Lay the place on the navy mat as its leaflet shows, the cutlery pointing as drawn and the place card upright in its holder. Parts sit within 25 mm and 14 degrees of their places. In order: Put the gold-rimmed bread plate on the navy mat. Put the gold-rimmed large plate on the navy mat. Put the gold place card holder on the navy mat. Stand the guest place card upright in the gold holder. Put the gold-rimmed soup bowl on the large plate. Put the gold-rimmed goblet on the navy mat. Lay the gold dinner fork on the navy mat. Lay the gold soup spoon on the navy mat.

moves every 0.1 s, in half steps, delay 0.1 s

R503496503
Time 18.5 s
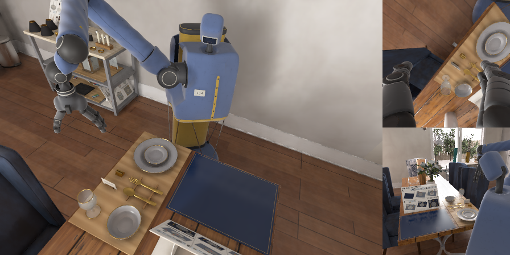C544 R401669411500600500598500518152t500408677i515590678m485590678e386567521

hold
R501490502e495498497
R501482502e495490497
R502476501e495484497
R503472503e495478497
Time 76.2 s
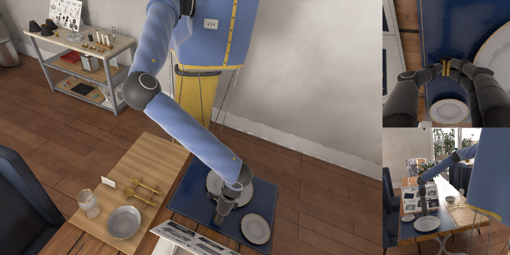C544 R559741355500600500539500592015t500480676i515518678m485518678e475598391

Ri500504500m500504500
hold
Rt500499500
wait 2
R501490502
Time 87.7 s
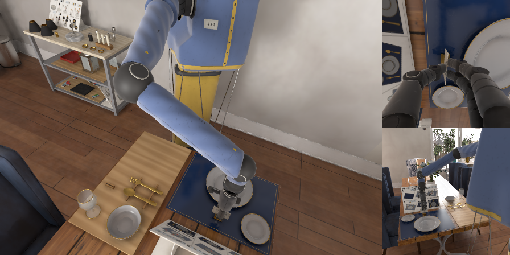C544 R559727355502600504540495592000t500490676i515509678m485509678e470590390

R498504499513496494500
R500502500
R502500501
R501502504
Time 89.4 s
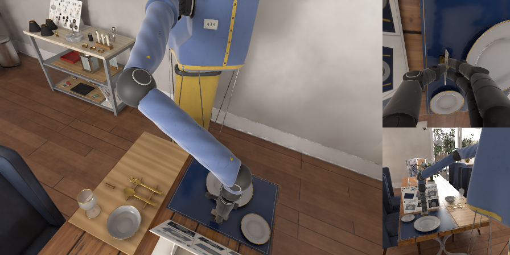C544 R558733354505599511538488592000t500490676i515509678m485509678e471595390

hold
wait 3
Rm500494497
R503498503t500503499i500498499m500497499
Rt500499500i500501500m500501500
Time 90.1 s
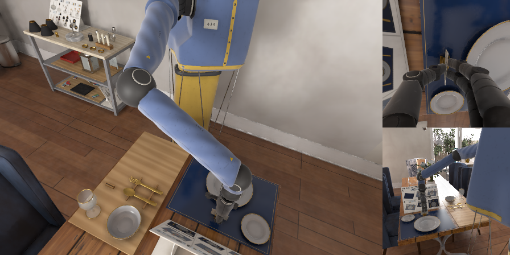C544 R558733354505599511538488592000t500490676i515509678m485509678e471595390

Rt500498500i500502500m500502500
Rt500497500i500503500m500503500
Rt500496500i500504500m500504500
Rt500494500i500505500m500507500
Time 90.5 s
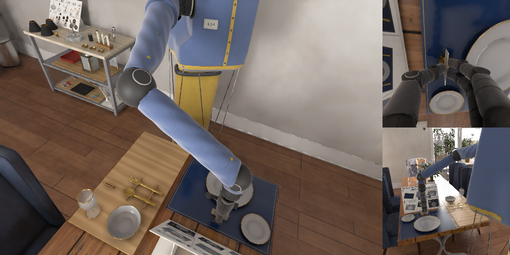C544 R558733354505599511538488592002t500487676i515512678m485511678e471595390

Ri500504500
Ri500503500
hold
Rt500499500
hold
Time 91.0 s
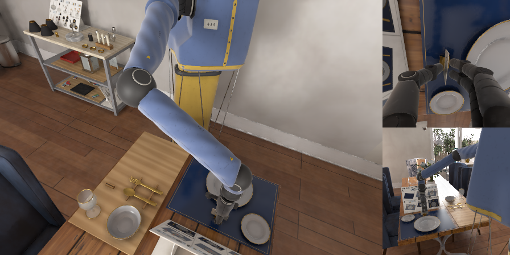C544 R558733354505599511538488592013t500481676i515517678m485518678e471595390

hold
R501486502t500495500i500506500m500505500
R499474502t500486500i500514500m500514500
R488466509t500479500i500522500m500521500
R474464517t500475500i500526500m500526500
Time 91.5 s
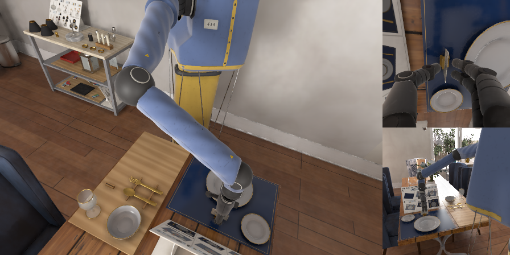C544 R558730355505599511538488592031t500472677i515526678m485526678e470593390

R450456524499500502500t500474500i500527500m500527500
R432450533t500473500i500527500m500527500
R420450542498500501500t500475500i500527500m500527500
R414450544t500474500i500524500m500527500e404466522
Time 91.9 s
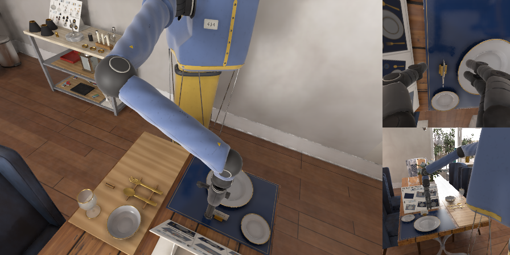C544 R546721360504600509538490592097t500439677i515559678m485559679e457587391

R413450544501500502500t500472499i500526499m500527499e409462525
R412452542499500502500t500483500i500515500m500518499e412468528
R409454537499500502500t500493501i500511500m500510500e406472536
R405458532t500495499i500505500m500503500e411474539
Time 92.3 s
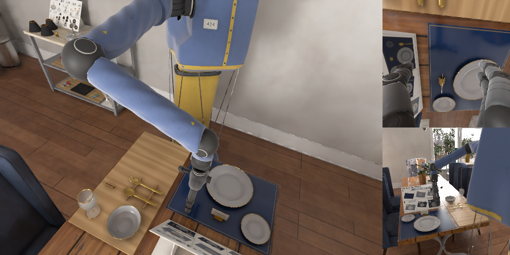C544 R526710369503600507538493592152t500410677i515587678m485589678e435579397

R402466520499500502500t500497499e414474542
R399474511e422478542
R395482495499500502500e423480546
R394490483499500502500
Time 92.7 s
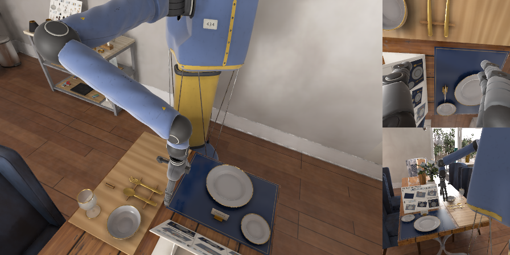C544 R504704372503600505538494592152t500408676i515591678m485591678e415573406

R399500469499500502500
R406508457497500503500
R411516447t500501500e474502519
R413522441497502503500e481504515
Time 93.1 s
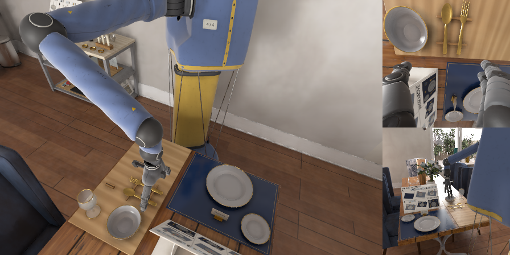C544 R482705364502600504538496592152t500407676i515591678m485591678e402571415

R417524439e487510512
R420526443497500503500e493516506
R427528443e501512502
R433530450494500502500
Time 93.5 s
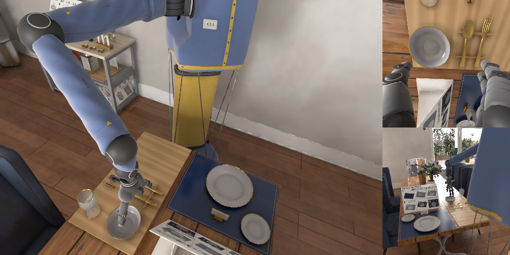C544 R463712350501600503539497592152t500408676i515591678m485591678e398573418

R451530466
R470532481
R489528491
R500524500
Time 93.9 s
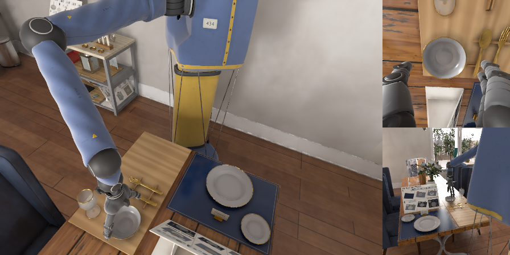C544 R453719343500600501539499592152t500408676i515591678m485591678e399576418

R502510501
hold
R501496504498502501500
hold
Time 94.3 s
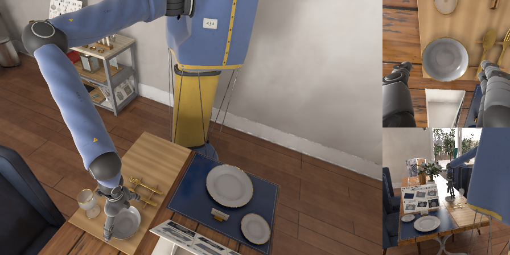C544 R453722342500600500539500592152t500408676i515591678m485591678e400577417

hold
hold
hold
R502504501
R502514501
